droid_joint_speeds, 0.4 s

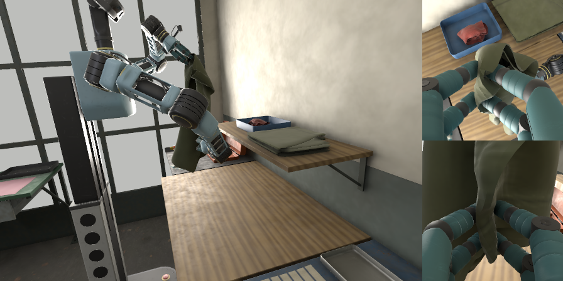R joints 64 29 -115 74 23 54 121, 414 48 309, -10 100 0, 99 10 7, 0, tips 19 -9 132, 19 7 133, -19 2 131, -19 -14 131. L joints 109 48 -57 133 89 -99 148, 389 101 693, 67 -21 -71, -42 -90 -13, 0, tips 18 -2 129, 19 -17 131, -19 -20 129, -19 -4 127. Torso joints 892. Base. Camera 189 -990 589, 24 94 -25, 96 -27 -8

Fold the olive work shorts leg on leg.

[0.05, 0.28, 0.13, 0.36, -0.12, -0.18, -0.47, 1.00, 0.000, 0.000, 0.000, 0.000, 0.000, 0.000, 0.000, 0.000, 0.000, 0.000, 0.000, 0.000, -0.43, 0.58, 0.22, 0.08, 0.23, 0.50, -0.40, 1.00, 0.000, 0.000, 0.000, 0.000, 0.000, 0.000, 0.000, 0.000, 0.000, 0.000, 0.000, 0.000, 0.000, 0.000, 0.000, 0.000]
